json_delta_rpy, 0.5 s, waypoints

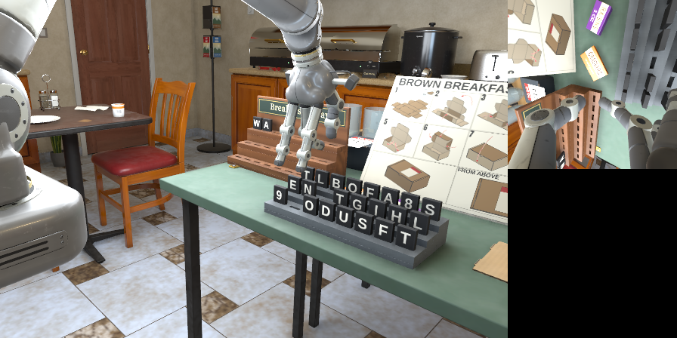R 702 -105 146, 41 -2 -91, -91 6 -41, 22, tips 0 -24 176, 30 125 157, 0 22 178, -30 122 159. Base. Camera -73 -571 340, 72 63 -29, 66 -75 1

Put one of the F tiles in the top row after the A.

{"arm": {"position": {"x": -53.0, "y": -130.5, "z": -21.4}, "rotation": {"roll": 0.3, "pitch": 5.4, "yaw": 0.2}, "thumb": {"thumb_x": 0.0, "thumb_y": 0.3, "thumb_z": 0.1}, "index": {"index_x": 0.0, "index_y": 0.3, "index_z": -0.3}, "middle": {"middle_x": 0.0, "middle_y": 0.1, "middle_z": -0.1}, "ring": {"ring_x": 0.0, "ring_y": 3.3, "ring_z": -3.3}}}
